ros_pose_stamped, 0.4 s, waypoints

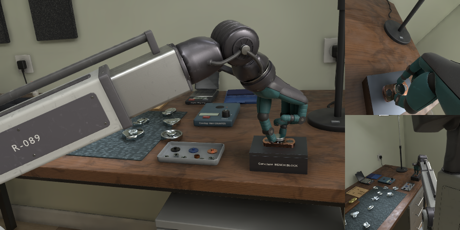R 506 -469 66, 0 1 -100, 81 -58 0, 6, tips 11 30 122, 20 63 122, 7 37 87, -9 32 79, -18 32 70. Base. Camera -171 -635 348, 81 50 -31, 49 -86 -10
pose: {position: {x: 0.5060, y: -0.4688, z: 0.0659}, orientation: {x: -0.889, y: -0.458, z: -0.003, w: 0.004}}
gripper: {position: 0.0057}
thumb: {thumb_x: 0.0111, thumb_y: 0.0295, thumb_z: 0.1222}
index: {index_x: 0.0204, index_y: 0.0631, index_z: 0.1223}
middle: {middle_x: 0.0066, middle_y: 0.0373, middle_z: 0.0865}
ring: {ring_x: -0.0092, ring_y: 0.0320, ring_z: 0.0793}
little: {little_x: -0.0181, little_y: 0.0324, little_z: 0.0696}
base: {forward: 0.0000, left: 0.0000, turn_left: 0.000}

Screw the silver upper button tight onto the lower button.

pose: {position: {x: 0.5058, y: -0.4693, z: 0.0659}, orientation: {x: -0.889, y: -0.458, z: -0.003, w: 0.004}}
gripper: {position: 0.0110}
thumb: {thumb_x: 0.0150, thumb_y: 0.0254, thumb_z: 0.1222}
index: {index_x: 0.0148, index_y: 0.0692, index_z: 0.1225}
middle: {middle_x: 0.0066, middle_y: 0.0372, middle_z: 0.0865}
little: {little_x: -0.0180, little_y: 0.0325, little_z: 0.0698}
base: {forward: 0.0002, left: -0.0001, turn_left: 0.000}
